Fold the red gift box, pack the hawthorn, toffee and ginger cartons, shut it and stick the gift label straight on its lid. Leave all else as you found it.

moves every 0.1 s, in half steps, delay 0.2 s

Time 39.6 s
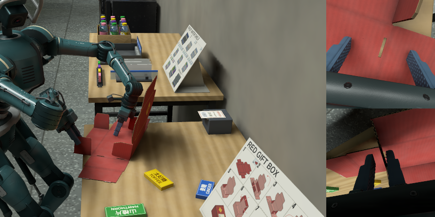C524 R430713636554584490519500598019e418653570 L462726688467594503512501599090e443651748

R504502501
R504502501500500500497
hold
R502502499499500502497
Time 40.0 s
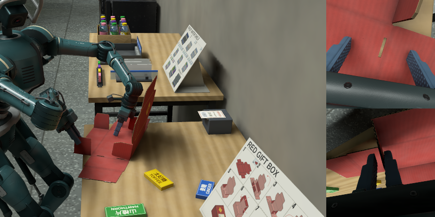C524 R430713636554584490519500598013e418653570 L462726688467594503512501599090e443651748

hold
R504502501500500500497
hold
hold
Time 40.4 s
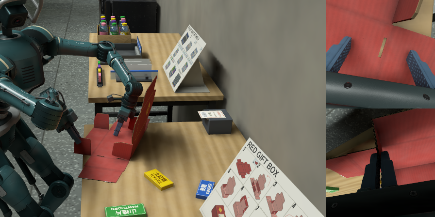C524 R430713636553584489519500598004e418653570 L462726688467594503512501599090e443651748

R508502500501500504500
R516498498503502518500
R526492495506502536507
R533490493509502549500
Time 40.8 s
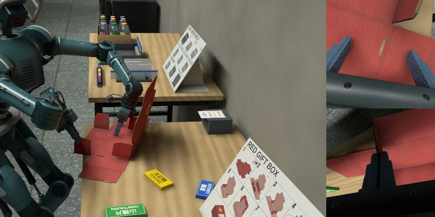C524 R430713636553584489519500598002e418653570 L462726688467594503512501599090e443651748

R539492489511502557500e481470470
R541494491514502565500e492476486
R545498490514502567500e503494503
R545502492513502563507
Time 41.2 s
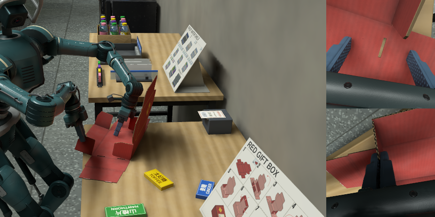C524 R435710635524597494519501598002e415647564 L462726688467594503511501599089e443651748

R549508491510502551500
R554518491506502529500
R558526490
R553536490
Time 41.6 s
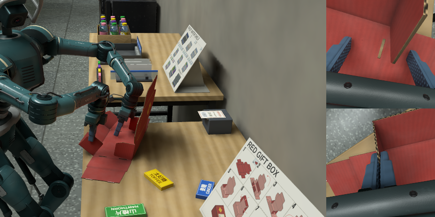C524 R443708633479598503519501598003e417647567 L462726688467594503512501599089e443651748

R547540491
R539544491
R531542493
R523538494
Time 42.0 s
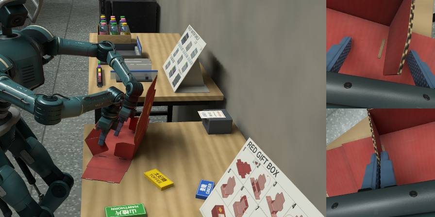C524 R453711631475597505519500598003e420649571 L462726688467594503512501599089e443651748

R515532496
hold
hold
hold
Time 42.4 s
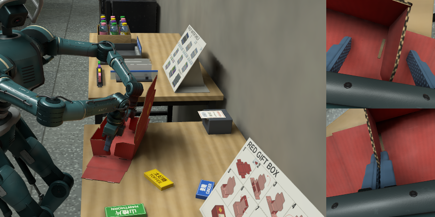C524 R458716630476597506520499598003e421652573 L462726688467594503512501599089e443651748

R506518498498498501490 L493524506501500512460
R514522496 L493524506501500512460
R519524495498498501500 L494524502501500512460
R523526494499498496500 L493524498499500513460
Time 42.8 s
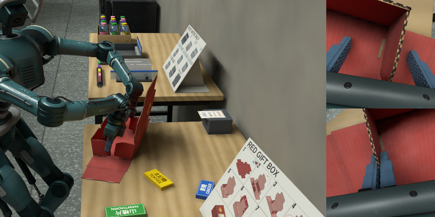C524 R459717630476597505519500598002e421652574 L462726689467594504512500599086e443651748

L493524498499500513460
L494524500499500513460
R510514497 L495524497499500511460
L496524499499500511460
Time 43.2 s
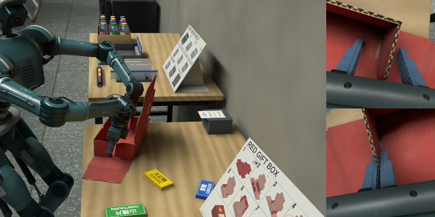C524 R461719630473596505517499598002e422653577 L462726689466594504512500599050e443651748

L495524497500500508467
hold
hold
hold
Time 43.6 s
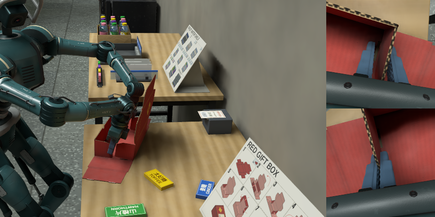C524 R461719630474597505517500599002e422653577 L462726689465594504511500599015e443651747

R502504501500500500500 L504502499501500502500
hold
L502504499
hold
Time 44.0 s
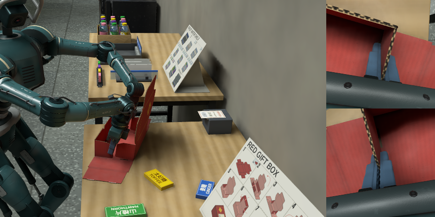C524 R462719629475597505517500599002e422653576 L462726689465594505512499599002e443651748

hold
R498508501 L491514498500500506500
R496512499498502501500 L487524497501500510500
R496514499 L485528498
L485528498501498510500
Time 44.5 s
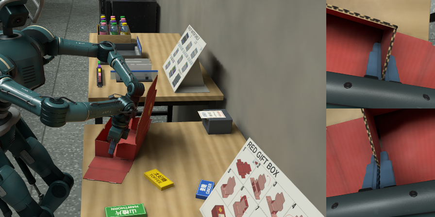C524 R462719629475597505517500599002e422653576 L463726689465594505512500599002e443651748

hold
hold
R496512501499500498514
hold
hold
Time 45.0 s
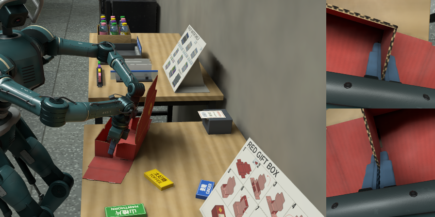C524 R462719629474597505518500598002e422653577 L463726689465594505512500599002e443651747

R504502499
R504482499498500492500
R506450498495500483500
R505420496495500474500
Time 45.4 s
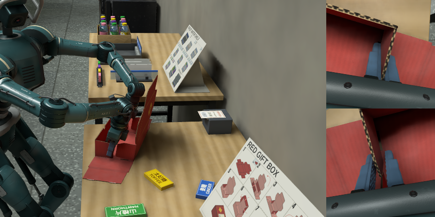C524 R461720630475597505518500598016e422654576 L463726689465594505512500599002e443651747

R504406491496500470500
R500422469495500474500
R493458436498500484500e459466441
R487494406498500494500
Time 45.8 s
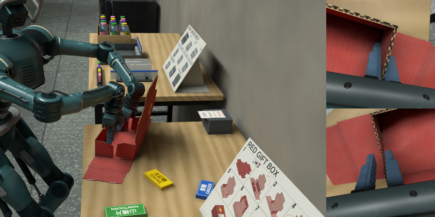C524 R461704628494600501517500598016e419646570 L463726689465594504512500599002e443651747

R481512387
R481528385501500502484
R482544389
R484560395
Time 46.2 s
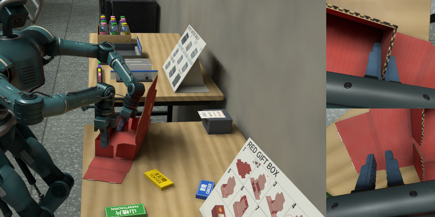C524 R458701611500600500518500598016e408642556 L463726689465594504511500599002e443652747

R484568403498500501500e444512463
R488572427
R493574460
R498568486
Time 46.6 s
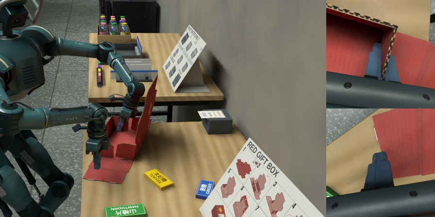C524 R454714587499600500518500598000e395646546 L463726689465594504511500599002e443652747

R501550498
R502528499
hold
R500510500
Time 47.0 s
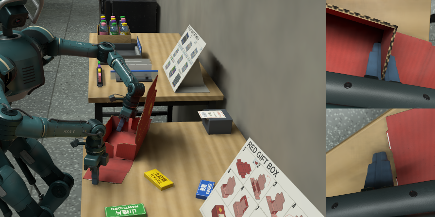C524 R453726584499600500518500598000e393650546 L463726689465594504511500599002e443652747

hold
hold
R512506505
R524504510501498502500
R525504514
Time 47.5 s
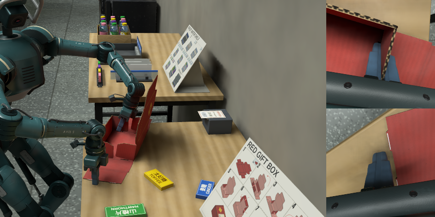C524 R453726584500600500518500598000e393650546 L463726689465594504511500599002e443652747

R516502514
R508494512
R504482507
R505466509
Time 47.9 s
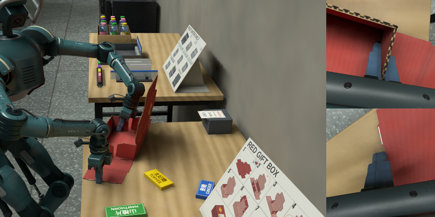C524 R456726586499600500517500599000e396651548 L463726689465594504511500599002e443652747

R506458515
R506454523
R508456531
R509464539
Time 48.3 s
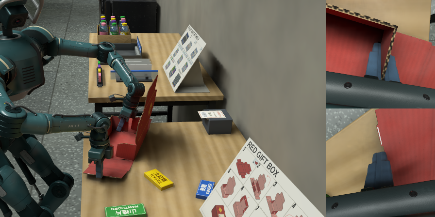C524 R457719587499600499517501599000e396649548 L463726689465594504511500599002e443652747

R511474547
R512486553e526490518
R512502559
R511514557
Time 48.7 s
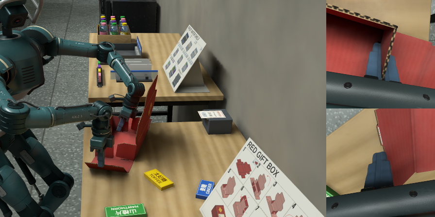C524 R458711593499600498517502598000e399646549 L463726689465594504511500599002e443652747

R508508545502500499500
R509486539
R509468539
R510458543
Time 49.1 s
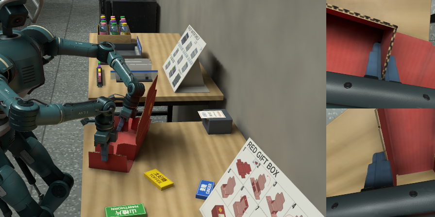C524 R460711604499600500517500599000e405646554 L463726689465594504511500599002e443652747

R510458545
R511464549
R512474553500500500513
R514486552499500498500
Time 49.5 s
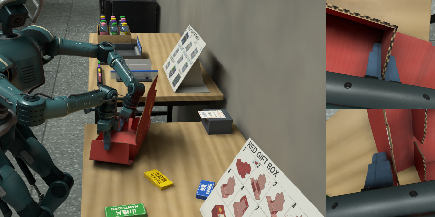C524 R461703612499600500517500599000e409644558 L463726689465594504511500599002e443652747

R514496552501500496526e528492534
R515506546500500494500
R515512539499500490522
R513520532499500488500
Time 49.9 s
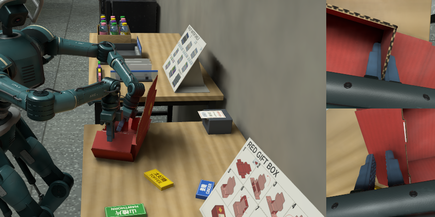C524 R463700623501600500517500599022e415642564 L463726689465594504511500599002e443651747

R511522526498500486517
R513526523498500486500
R513528523498500486514
R512528522498500484500
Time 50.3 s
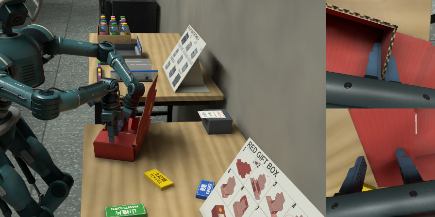C524 R465703629510599498517500599051e418643568 L463726689465594504511500599002e443651747

R511528518497500482500
R510528508497500482500
R510530497495500483500
R509530489495500483500
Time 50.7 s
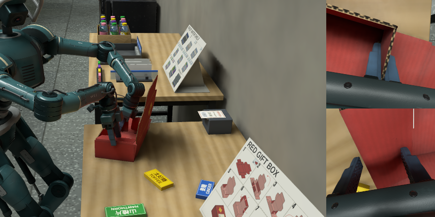C524 R467708634522597497517500599062e419646570 L463726689465594504511500599002e443651747

R509528487497500480494e493506489
R506528486497500480500
R506528486497500482484
R506528484498500484500
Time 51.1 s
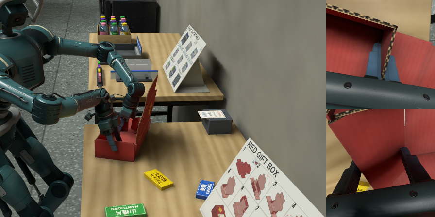C524 R469714632535593494517500599057e418648569 L463726689465594504511500599002e443651747

R504532476496502486474
R503534474
R502534470494504500490
R503536472493502504490
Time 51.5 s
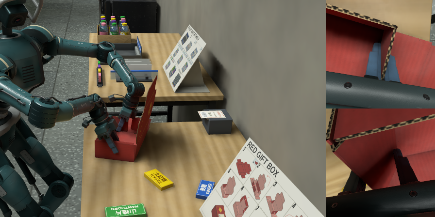C524 R469716631547588495516497599038e416650567 L463726689465594504511500599002e443651747

R503536474493502506490
R502532477493502506490
R502530479493504504490
R503528481493504504490
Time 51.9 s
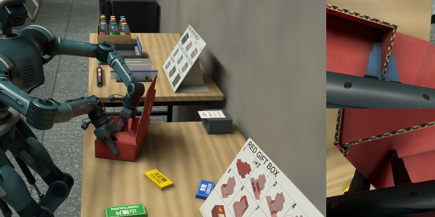C524 R469717630547588495516497599028e415651565 L463726689465594504511500599002e443652747

R503526482495502505490
R504524484495502505490
R505522486497502503490
R505520488497502503491
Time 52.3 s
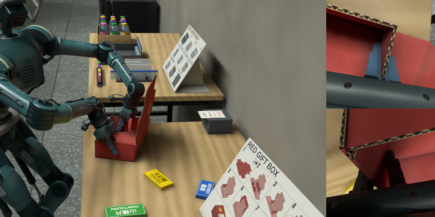C524 R469718629547588494516498599018e415651565 L463726689465594504511500599002e443652747

R506518492497502503492
R505518495497502503494
R505516495497500503494
R505516496497500503495 L486526502500502508512
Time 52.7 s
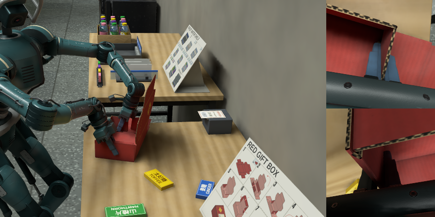C524 R469719628547588493517499599011e415651565 L463726689465593504511500599002e443652747

R505516496499502502495
R506516498499502502500
hold
hold
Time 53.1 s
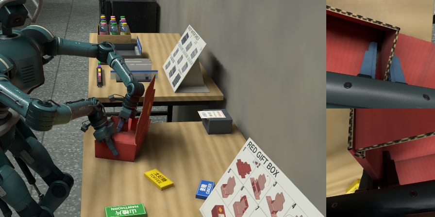C524 R469719628547588493516499599008e415651565 L462726688465594504511500599013e443652747

L489526507
hold
hold
hold
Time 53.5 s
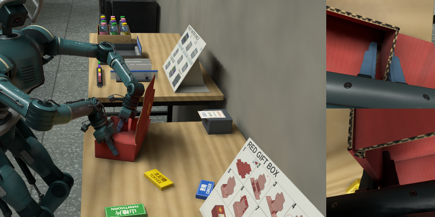C524 R469719628547588493516499599008e415651565 L462726688465594503511501599014e443652747

hold
R505516495493502504500
R504518493485502504510
R506520490483502505505
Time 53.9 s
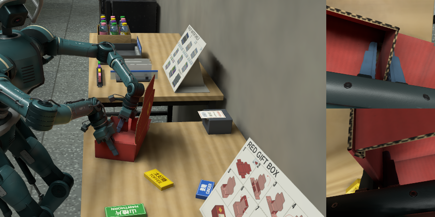C524 R469719628546588493516500599008e415651565 L462726688465593503511501599014e443652747

R506522490485502504500
R503516495490502503500
R500520494
R500526494497502503497
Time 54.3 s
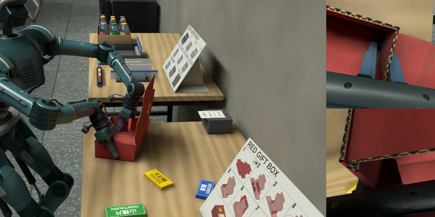C524 R469721627545588487516506599014e417652568 L462726688465593503511501599014e443652747

R500534494
R500542494494502502493
R500548494494500502493e505514511
hold
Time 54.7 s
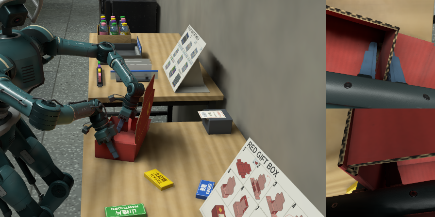C524 R469721627545588487517506598012e417653568 L462726688465593503511501599014e443652747

R500548492
R500548492488502503503
hold
R506504498500500500500 L504504501500500500500
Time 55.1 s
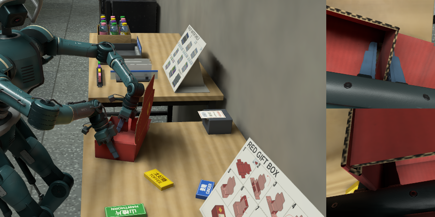C524 R469722627545589489516504599013e416652567 L462726688465593503511501599014e443652747

hold
hold
hold
hold
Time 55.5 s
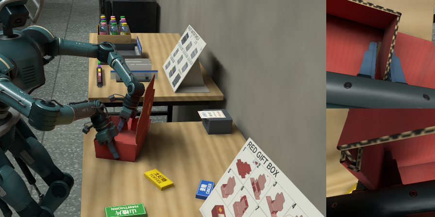C524 R469722627543590492515502599014e416652566 L463726688465594503511501599014e443652748

R500502500498504494505
R498498501502506491500
L498504501501500502500
hold
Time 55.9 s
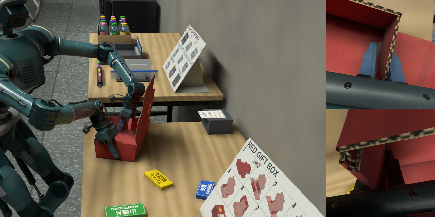C524 R469721627545589490516502599019e416652567 L463726688465594503511501599014e443652747

hold
hold
R499504498499500498481
hold
hold
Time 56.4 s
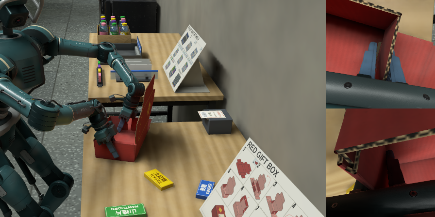C524 R469721627547588491517501598019e416652566 L463726688465594503511501599014e443652747

hold
R501504498492502500500
R500506494486502502500
R500508492482502503510
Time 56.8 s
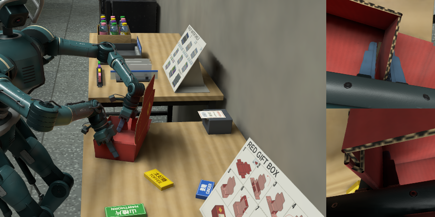C524 R469721627547588492517500599008e415652565 L463726688465594503511501599014e443652747

R501510489480502503505
R502516491
R503520495
R500526494492502500500
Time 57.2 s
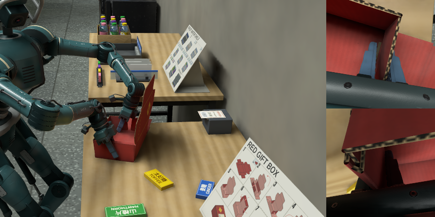C524 R469721627546588487517505598015e416652567 L463726688465594503511501599014e443652747

R500534494
R500542494
R500552494
R500556494494504500497
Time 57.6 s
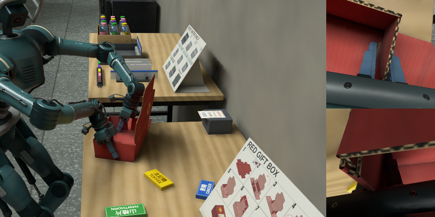C524 R469722627546588486516508598014e417652568 L463726688465594503511501599014e443652747

hold
R504504499501500502496 L504504499
R504504499500500500509
R508504498496500495490
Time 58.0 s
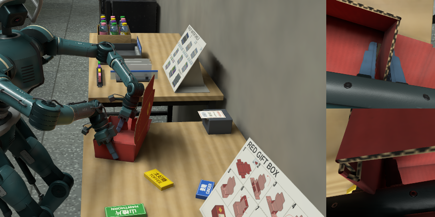C524 R469722627545588486516507598013e417653568 L462726688465594503511501599014e443652747

R502508499495500497500
R502510499498500499510
R501510498491500498503
hold
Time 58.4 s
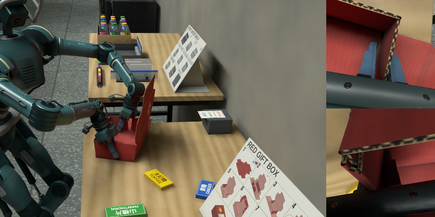C524 R469722627544589490516503599010e416653567 L463726688464593503511501599014e443652747

R499510498
R499510498494502500500
R501506498489502499500
R505502496482504497500
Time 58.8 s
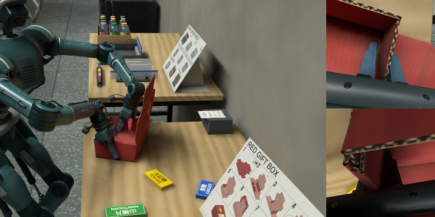C524 R469722627544589489515505599013e416653567 L463726688464593503511501599014e443652747

R507502494481504497500
R506504492481502497500
R504506491482502497492
R504508491487504497497
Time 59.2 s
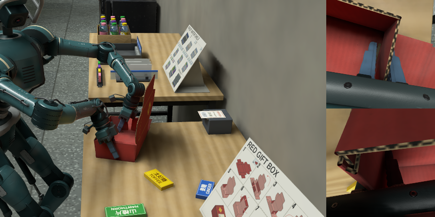C524 R469721626544588483516512598016e418652570 L463726688464593503511501599014e443652747

R504510491
R502510491487504497492
R502510491487504497497
hold
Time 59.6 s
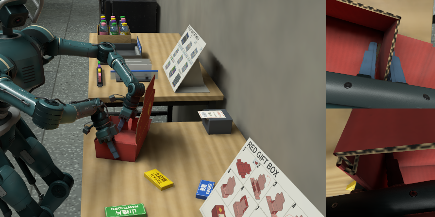C524 R470721626544588481515514598017e418652570 L463726688464593503511501599014e443652747

R502510491487504497492
R502510491487504497497
hold
hold
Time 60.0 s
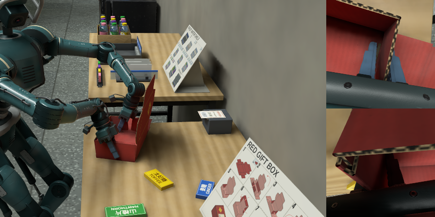C524 R470721626544588480515514598017e419652570 L463726688464593503511501599014e443652747

R502510493489504499507
hold
hold
R501512489485504500500
R503512487483504498500
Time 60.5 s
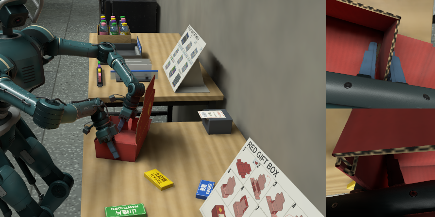C524 R470721626544587480515515598018e419652571 L463726688464593503511501599014e443652747

R503518487483504498500
R503524487484504500500
R502532485484504500500e513506525
R502538483482506501500 L502504499
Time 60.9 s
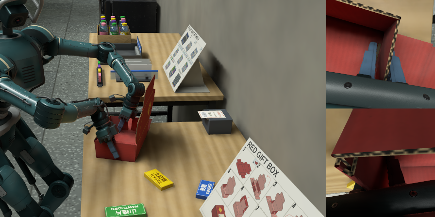C524 R470721626544587478515517597019e419652571 L463726688465593503511501599014e443652747

R502546483482506501500
R499552482482506501500
R499554482482506501500
hold
